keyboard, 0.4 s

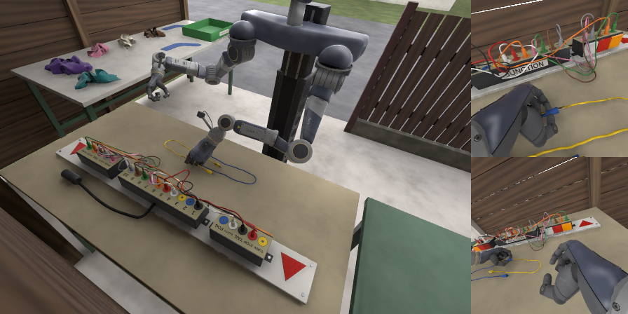R -321 562 954, 60 57 -56, -69 0 -73, 11, tips 18 28 106, 18 65 108, 7 43 75, -10 41 66, -22 39 59. L -153 686 672, -39 89 22, 50 0 87, 1, tips 19 -34 106, 19 -55 110, 6 -44 63, -10 -41 57, -22 -41 52. Base. Camera 1482, 4 70 72, 100 -6 0

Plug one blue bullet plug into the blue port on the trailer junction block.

L> d1 r63 s14 k8 e9 l11 x1 thumb 0 5 4 index -1 -6 4 ring 0 -1 -1 little 0 -1 -1
